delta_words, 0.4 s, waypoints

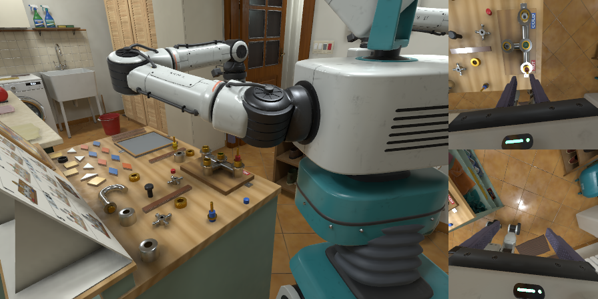R 457 222 852, 0 100 0, 98 0 18, 128. L 32 310 760, 2 100 -1, 64 0 77, 35. Base. Camera 481, -1 42 91, 100 2 0

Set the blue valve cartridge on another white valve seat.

R left 1 up 1 tipaway 0 L left 66 down 45 near 133 tipnear 9 cw 4 tipright 9 open 1 B500500500
